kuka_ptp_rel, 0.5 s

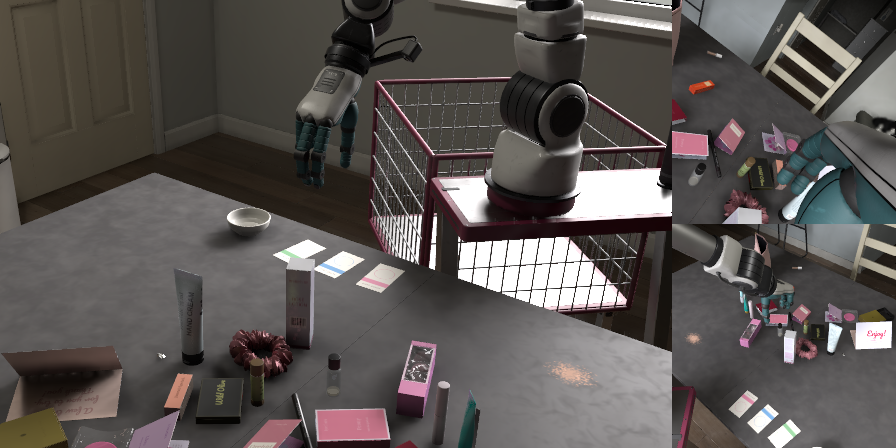R joints 73 4 4 127 48 21 -69, 502 -521 272, 0 0 -100, 74 -67 0, 70, tips 14 4 125, 24 89 125, 7 89 125, -10 41 66. Camera 1534 -700 698, -88 16 -44, 17 99 3

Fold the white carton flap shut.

END
